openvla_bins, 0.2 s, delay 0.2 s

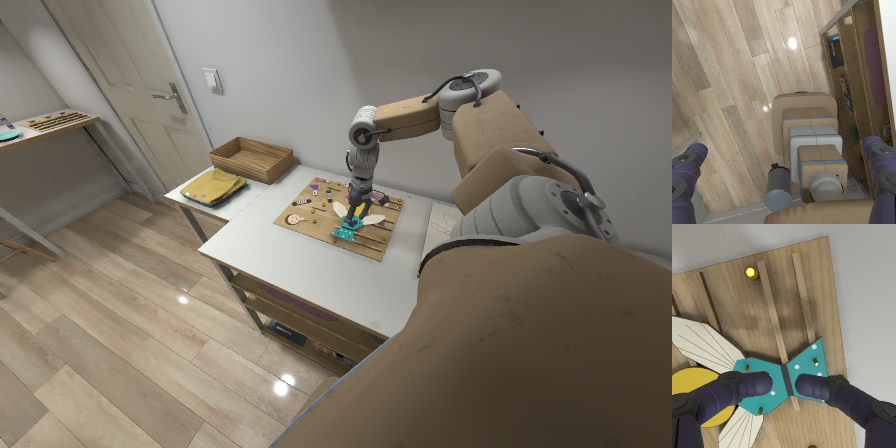R 72 -8 729, 0 71 70, -64 54 -55, 16, tips 0 -17 130, 0 16 130. L -373 91 151, 0 71 71, 64 -54 54, 126, tips 0 75 146, 0 -74 147. Base. Head -50 45. Camera 582, 0 -70 -71

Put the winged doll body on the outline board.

130 117 147 128 128 129 33 128 128 128 128 128 128 128 128 128 128 128 128 255 128 128 128 128 128 128 128 128 128 128 128
